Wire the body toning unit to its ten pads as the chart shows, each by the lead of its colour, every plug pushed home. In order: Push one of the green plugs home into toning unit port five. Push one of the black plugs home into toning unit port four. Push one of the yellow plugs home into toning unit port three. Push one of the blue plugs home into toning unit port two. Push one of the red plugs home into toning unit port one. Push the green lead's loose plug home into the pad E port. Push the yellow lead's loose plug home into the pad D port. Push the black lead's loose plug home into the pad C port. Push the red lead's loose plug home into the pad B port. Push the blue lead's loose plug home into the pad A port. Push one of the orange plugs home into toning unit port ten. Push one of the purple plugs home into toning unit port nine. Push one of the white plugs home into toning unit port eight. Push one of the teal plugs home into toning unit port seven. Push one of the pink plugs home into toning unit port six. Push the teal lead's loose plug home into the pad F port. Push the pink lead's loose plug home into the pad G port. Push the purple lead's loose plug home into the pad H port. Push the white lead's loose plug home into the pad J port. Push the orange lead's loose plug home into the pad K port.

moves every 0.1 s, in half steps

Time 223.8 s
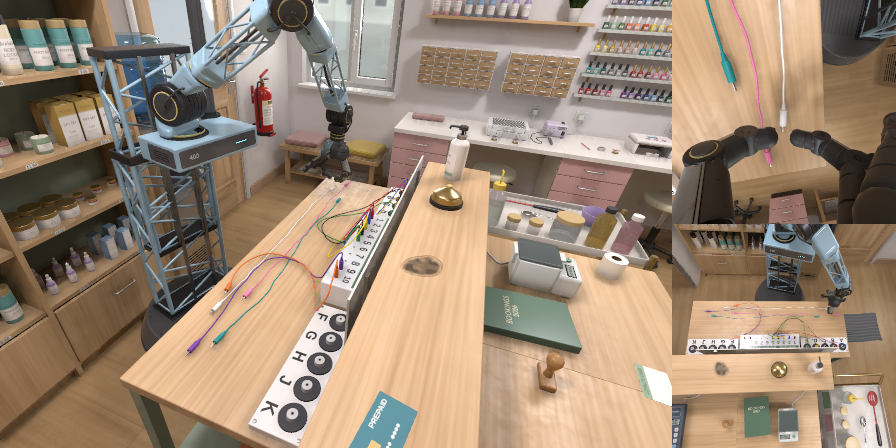C531 R505655597495600503418495557014t500480658i530625657m500517660r470624658e470497533

hold
R500502498
R496514496
R489530493
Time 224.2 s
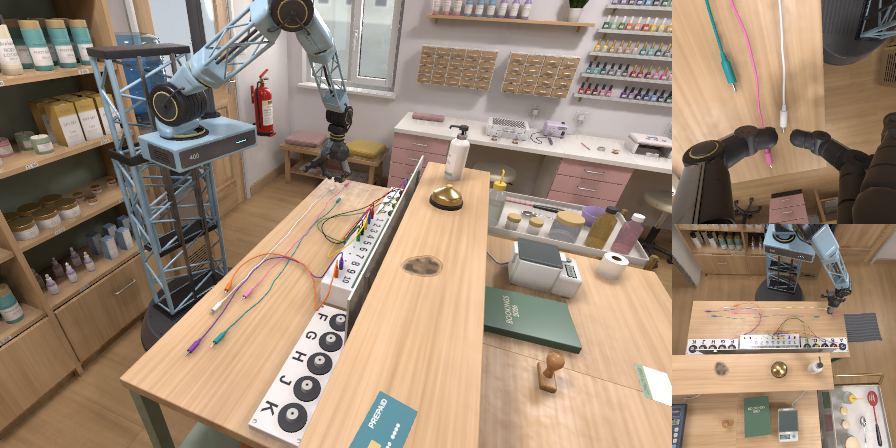C531 R505656597495600503418495557014t500480658i530625657m500517660r470625657e470498533

R487538491
R489540491
R495532494
R498524498500498498500
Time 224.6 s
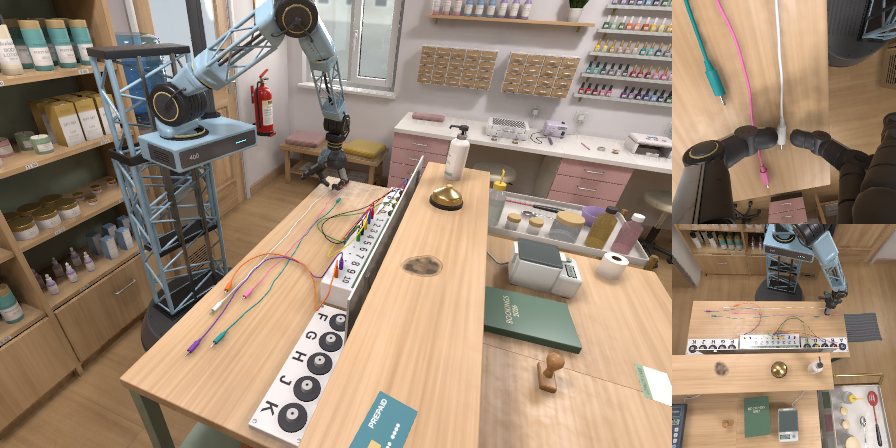C531 R503664595495600503418494556014t500480658i530625657m500517660r470625657e474502535

R500512500
hold
hold
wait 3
R500502500
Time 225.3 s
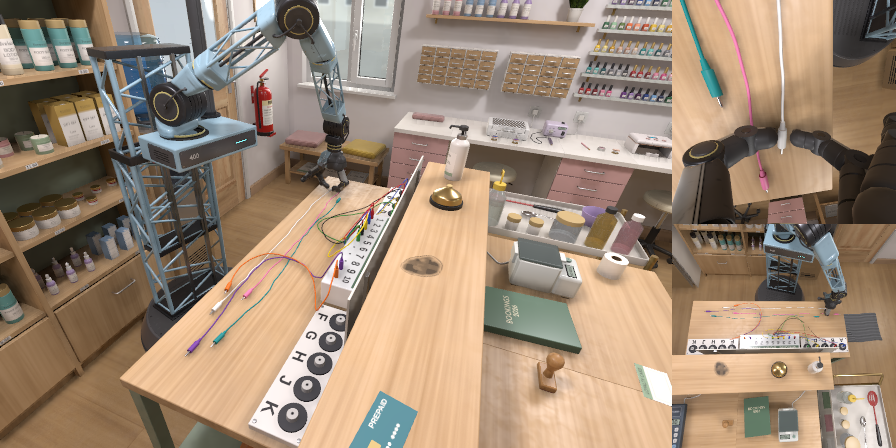C531 R503666595496600503417495556014t500480658i530625657m500517660r470625657e474502536

R500504500
R500504500
hold
R500502500
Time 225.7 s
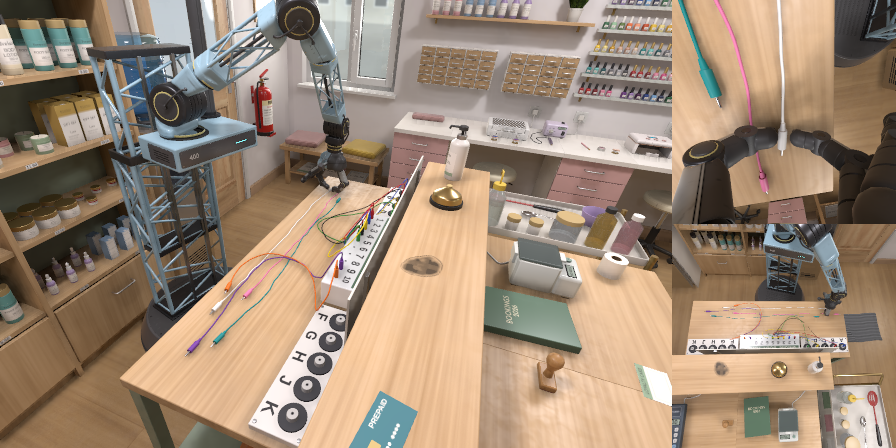C531 R503667595496600503417495556014t500480658i530625657m500517660r470625657e475503536

Rt500503500m500498500
Rt500505500m500495500
Rt500505500
Rt500504500m500495500
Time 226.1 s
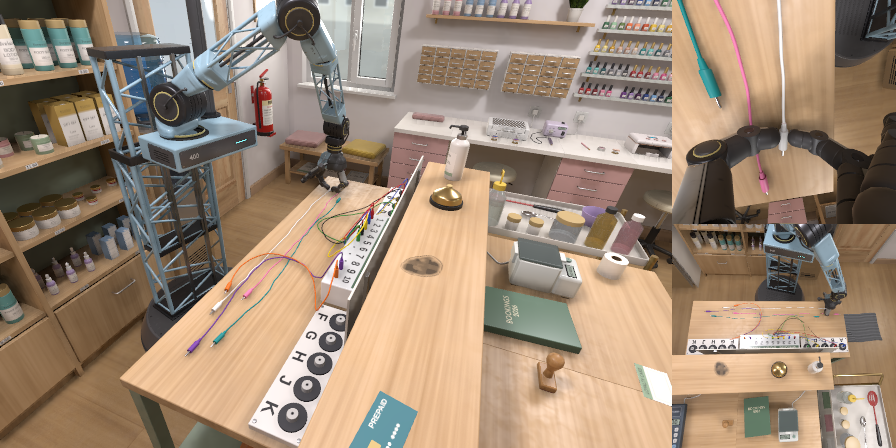C531 R503667595496600503417495556007t500484658i530625657m500514660r470625657e475503536

Rt500499500m500499500
Rt500501499i500499501m500496498r500498502
Rt500502498i500495505m500495497r500494505
Rt500503498i500493506r500493506
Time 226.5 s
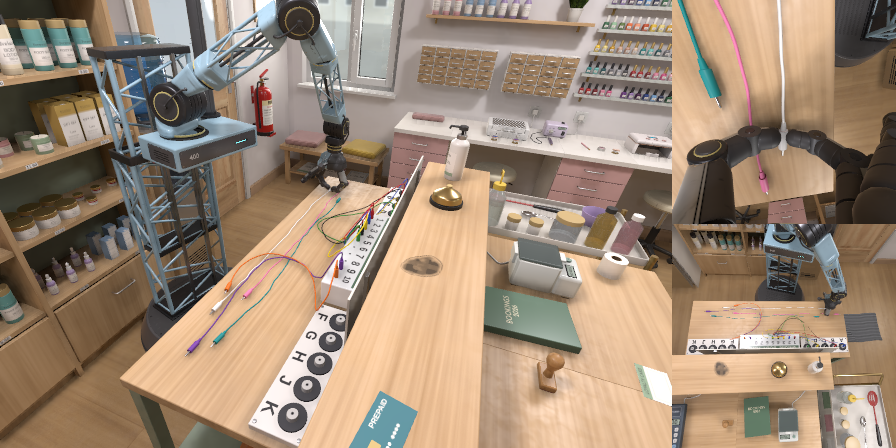C531 R503667595496600503417495556004t500484658i530623658m500512660r470623659e475503536

R498502498i500493505r500494505
Rt500503499i500496503m500495498r500493505
Rt500504498i500494504r500494504
R500500500i500493505m500494497r500494504
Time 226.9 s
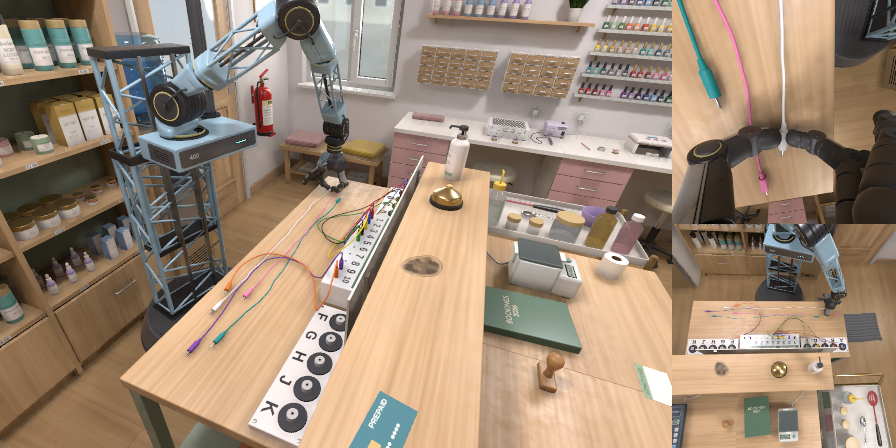C531 R503667595496600503417495556004t500485657i530617663m500512660r470615665e475503536

Rt500505498i500492505m500493497r500493504
Ri500492505m500492496r500493505
Rt500506497i500493504m500491495r500493504
R500502500i500494504m500490495r500494504
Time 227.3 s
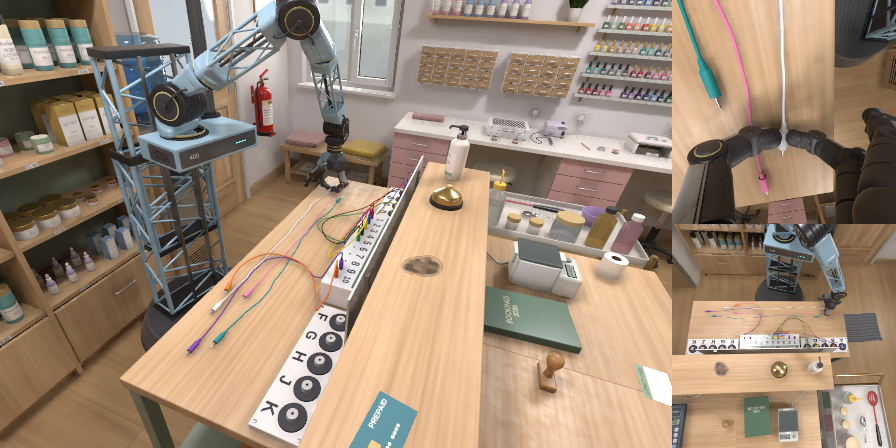C531 R503667595496600503417495556004t500485658i530606670m500512660r470606670e475503536

Ri500495503m500489494r500494503
R500494500t500507496i500495503m500488494r500495503
R500484500i500494503r500495503
R507466491i500495503m500488493r500495502
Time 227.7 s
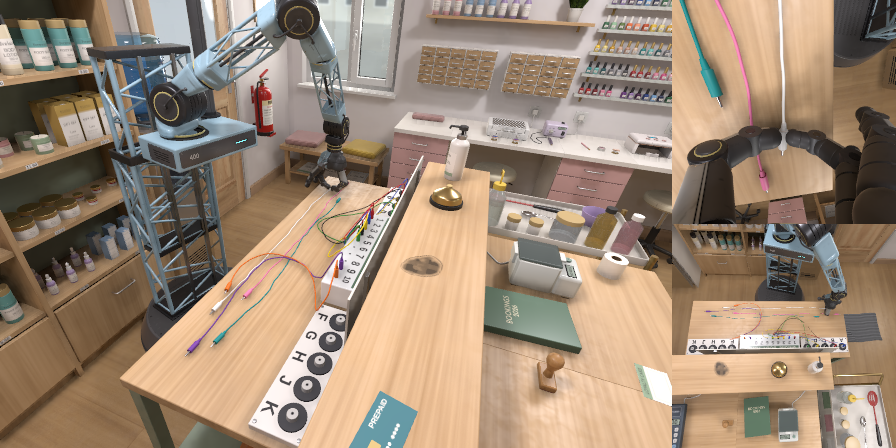C531 R503665595496600503417495556004t500485658i530600674m500512660r470600674e474502536

R519440470496498502500
R535420448492494505500i500497501r500497501
R550410429491492507500
R556412416489490509500
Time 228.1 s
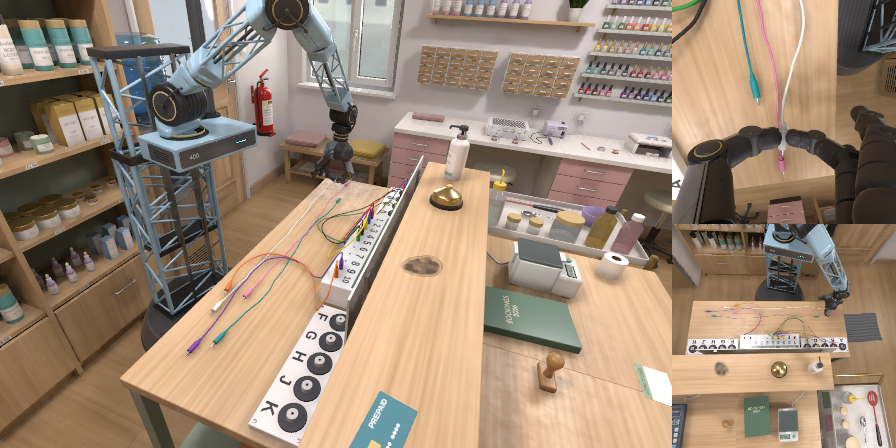C531 R509651586494600498415496553004t500485658i530595676m500512660r470596676e467496527

R555414402485488507500
R542424394479486508500
R525436383472484507500
R512454374467482507500
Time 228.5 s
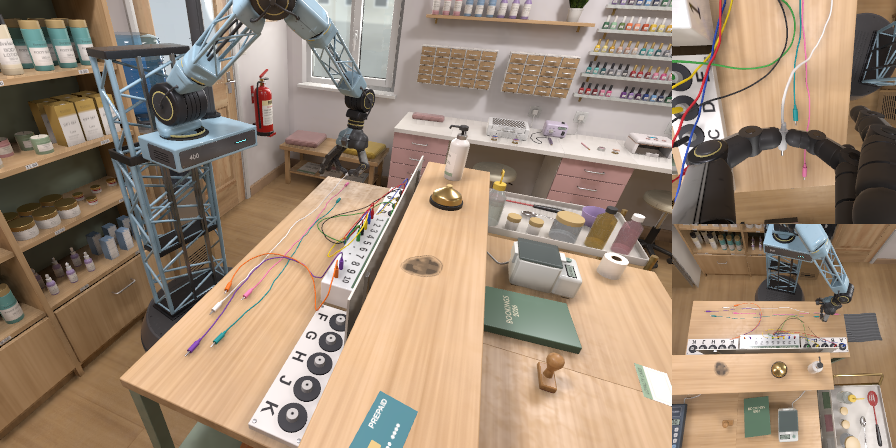C531 R518636567490599486411497546004t500485658i530595676m500512660r470595676e459490521

R498468368463480508500e481478508
R485478367458478506500e485480511
R475488366456476504500
R469494364456476504500
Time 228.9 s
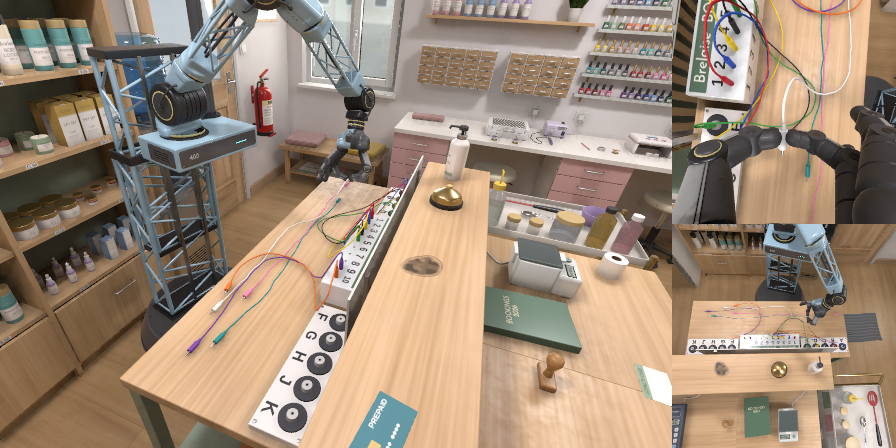C531 R516630536491590457405505530004t500485658i530595676m500512660r470595676e455485522

R467496364456478506500
R467496364454478504500
R467496366454476504500e505502506
R467496366454476504500e508510497
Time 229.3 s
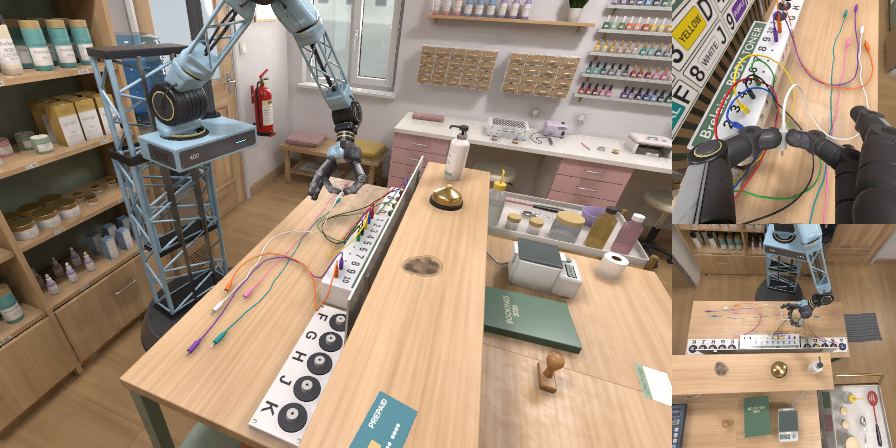C531 R511629511496575434401508515004t500485658i530595676m500512660r470595676e454484524

R465498363456476504500e513516493
R465500363456476504500e519522488
R467498364456476504500e524532480
R469500366456476502500e529542471
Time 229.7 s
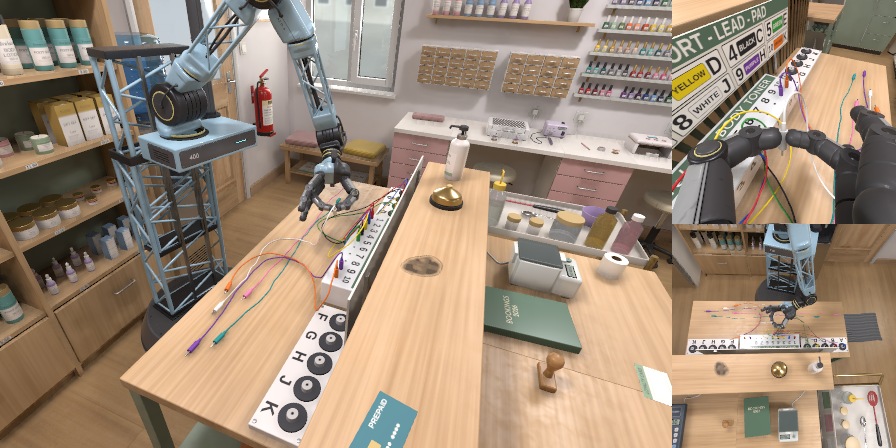C531 R503627479508549413400505493004t500485658i530595676m500512660r470595676e457487521

R476502374456474500500e535552465
R487508385456470498500e540566460
R503514401459466496500e544578460
R519520424463464493500e549584461
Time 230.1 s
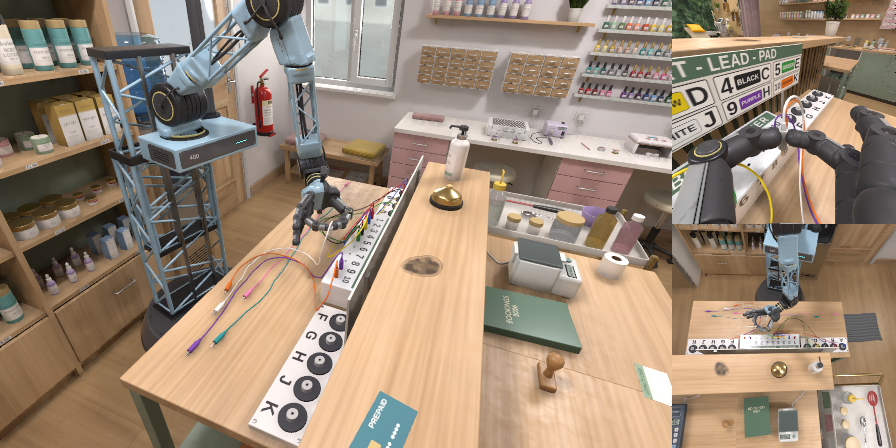C531 R502628454527523406404501473004t500485658i530595676m500512660r470595676e464499513

R534528451469466491500e551592467
R542536476475470490500
R538536498485480493500
R529530511494490497500
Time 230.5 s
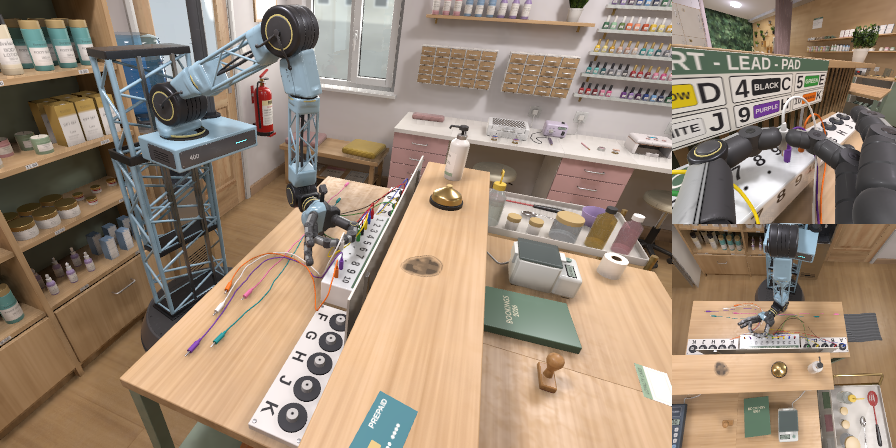C531 R509633447544506411410500455004t500485658i530595676m500512660r470595676e473515509

R519522514
R513516511
hold
R502500502
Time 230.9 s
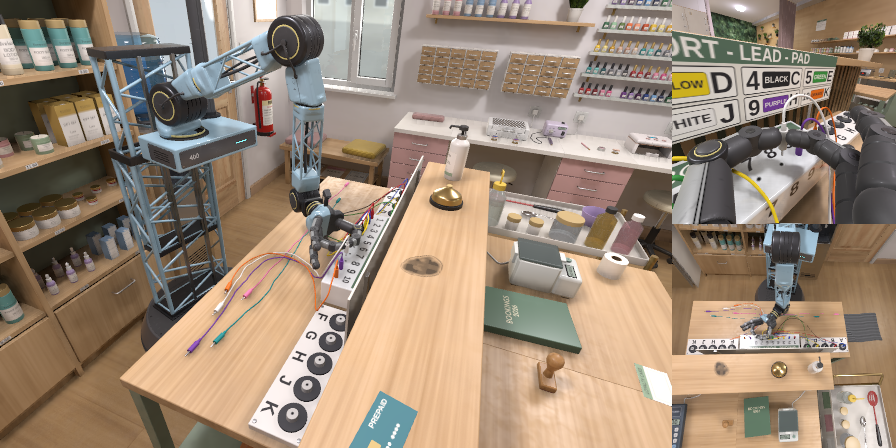C531 R513637450547504412412500453004t500485658i530595676m500512660r470595676e475519510

hold
hold
hold
hold
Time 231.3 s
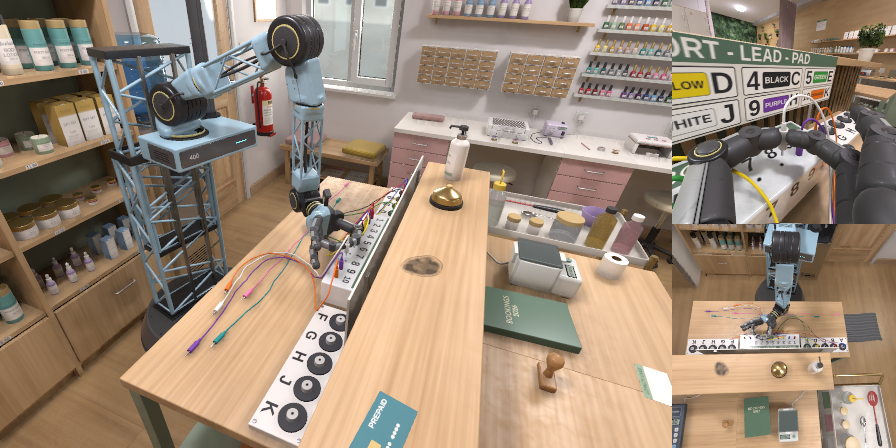C531 R513637450547504412412500453004t500485658i530595676m500512660r470595676e475519510

hold
hold
hold
hold
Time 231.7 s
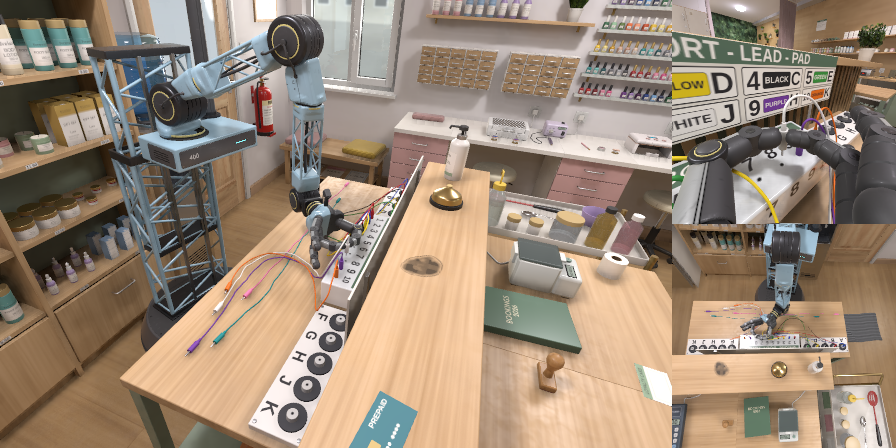C531 R513637450547504412412500453004t500485658i530595676m500512660r470595676e475519510

hold
R498506502498500500500t500510495m500485491
R498512504498500498500t500514491i500502499m500478485r500501499
R497514506t500515491i500501500m500476484r500501500
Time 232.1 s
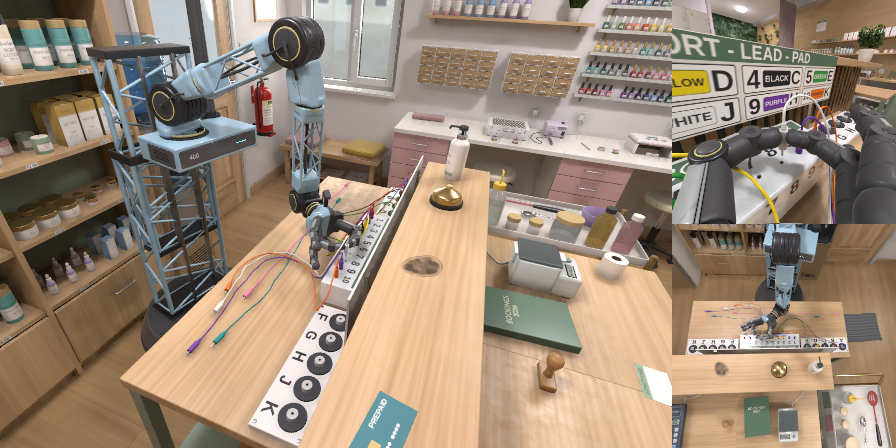C531 R513638450547503412412500453004t500485658i530595676m500512660r470595676e476521510

R497514506t500516490r500500501e505516493
R498512502i500499501m500475483r500499501
R502510496
R504508496
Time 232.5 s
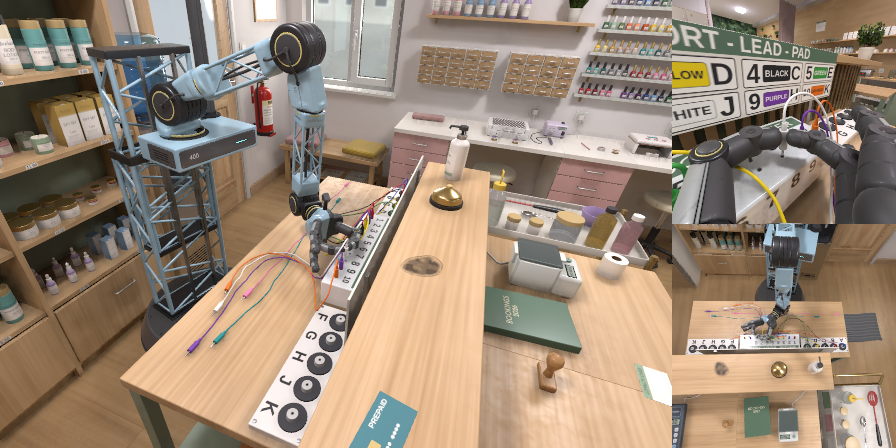C531 R512641450547503412412500453003t500486658i530596676m500512660r470595676e477524509

R502508496
R500508498
R500506500
R498506504
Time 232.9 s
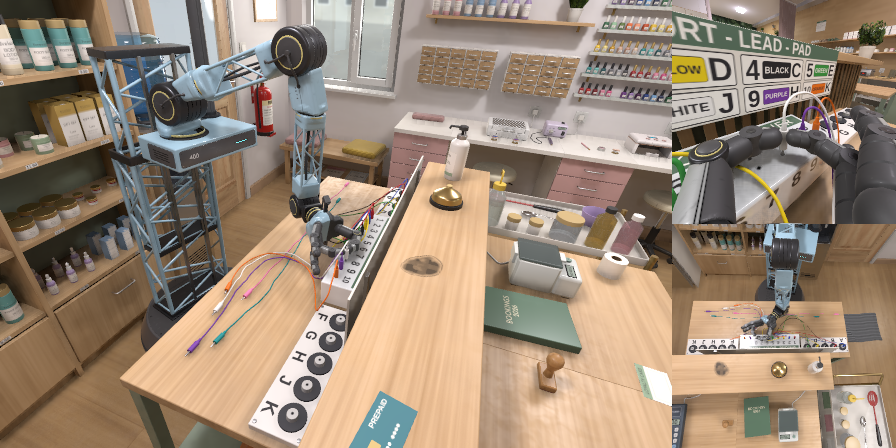C531 R513642450547503412412500453003t500486658i530595676m500512660r470595676e478525508

R497508506
R499508506
R499508506
R498506504
